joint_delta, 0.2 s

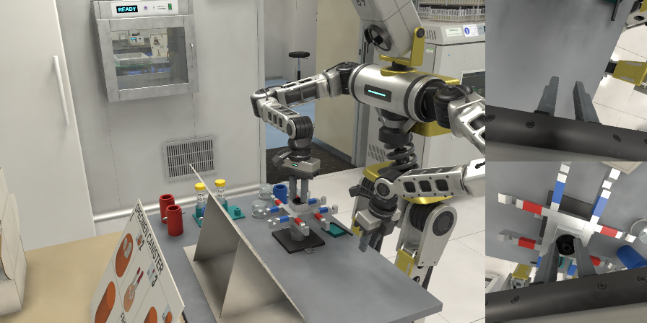R joints 77 17 -90 105 -103 90 58, 365 -4 149, 1 0 -100, 49 -87 0, 24. L joints 70 70 -110 135 -120 53 -14, 262 191 64, 3 -28 -96, -99 -11 0, 24. Torso joints 473. Base. Camera 959 1025 722, -35 -86 -36, -92 39 -3

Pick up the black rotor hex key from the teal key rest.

R509503506509507505484500 B500500500
